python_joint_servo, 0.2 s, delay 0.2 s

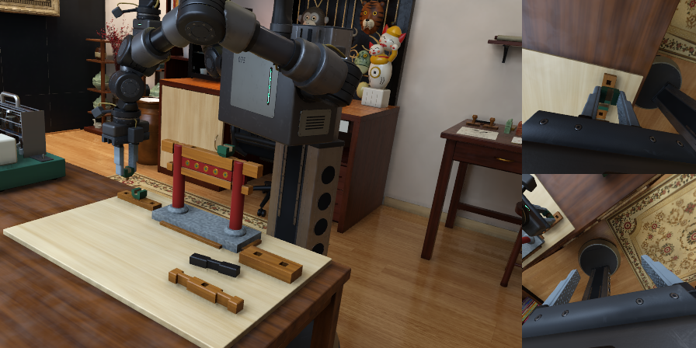R joints 170 22 -143 131 -36 47 -172, 358 -219 1096, 1 0 -100, -1 -100 0, 110. L joints 112 -7 -120 90 -57 22 -64, 501 -16 852, 0 0 -100, -95 -32 0, 29. Torso joints 626. Camera 922 1043 1209, -60 -74 -30, -79 61 9
right.servo_j([2.961, 0.382, -2.498, 2.283, -0.637, 0.828, -3.010])
right.gripper.move(0.110)
left.servo_j([1.962, -0.115, -2.103, 1.577, -0.989, 0.383, -1.118])
left.gripper.move(0.029)
torso.move(0.626)

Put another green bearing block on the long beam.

right.servo_j([2.959, 0.380, -2.496, 2.284, -0.635, 0.825, -3.006])
left.servo_j([2.143, -0.038, -2.038, 1.650, -1.038, 0.535, -1.123])
left.gripper.move(0.000)
torso.move(0.627)
